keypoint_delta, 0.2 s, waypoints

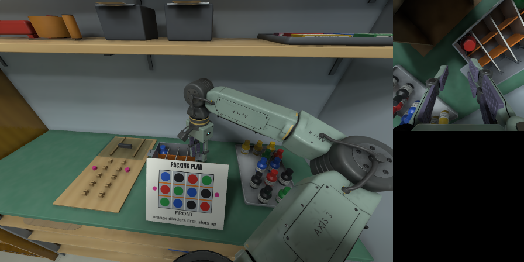R 12 391 376, 2 100 -2, -68 3 73, 38. Base. Camera 526, 0 60 80, 100 0 0

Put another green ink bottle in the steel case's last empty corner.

R553501512502500502498500498 B500500500
